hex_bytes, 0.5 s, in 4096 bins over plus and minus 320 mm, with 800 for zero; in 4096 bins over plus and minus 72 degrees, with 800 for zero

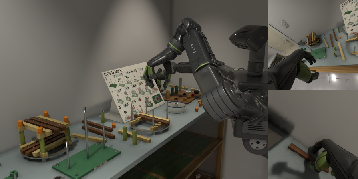R 140 507 1858, -13 98 12, -77 -18 61, 31, tips 15 24 125, 24 70 126, 6 70 125, -10 40 66, -21 39 60. L 85 237 948, 0 100 -1, 98 -1 -19, 33, tips 15 -23 125, 24 -71 125, 6 -71 125, -10 -40 66, -22 -39 59. Base. Camera 545, -1 26 97, 100 2 0

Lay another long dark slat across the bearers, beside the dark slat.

8057D285F8B480A7F6AE7800800800800800800800800800800800800800800800800800800800800800A7E800800800800800800800800800800800800800800800800800800
